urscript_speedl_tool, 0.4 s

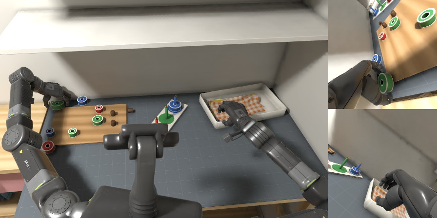R 244 748 792, -19 79 58, -24 -61 75, 30, tips 15 24 124, 21 69 125, 4 69 125, -13 70 122, -28 72 109. L -495 829 957, -16 96 24, -94 -7 -34, 71, tips 15 -4 124, 24 -90 126, 6 -90 125, -10 -40 66, -21 -39 59. Base. Camera 855, 0 67 74, 100 -1 0

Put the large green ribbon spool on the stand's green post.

speedl(in_tool([0.000, 0.000, 0.000, 0.00, 0.00, 0.00]), a=5) # right
rq_move(175) # right
set_thumb([0.000, 0.000, 0.000]) # right
set_index([0.000, 0.000, 0.000]) # right
set_middle([0.000, 0.000, 0.000]) # right
set_ring([0.000, 0.000, 0.000]) # right
set_little([0.000, 0.000, 0.000]) # right
speedl(in_tool([0.000, -0.002, 0.001, 0.00, 0.00, 0.00]), a=5) # left
rq_move(92) # left
set_thumb([0.000, -0.012, 0.000]) # left
set_index([0.000, 0.009, 0.000]) # left
set_middle([0.000, 0.014, 0.001]) # left
set_ring([0.000, 0.000, 0.000]) # left
set_little([0.000, 0.000, 0.000]) # left
set_base([0.000, 0.000, 0.000])
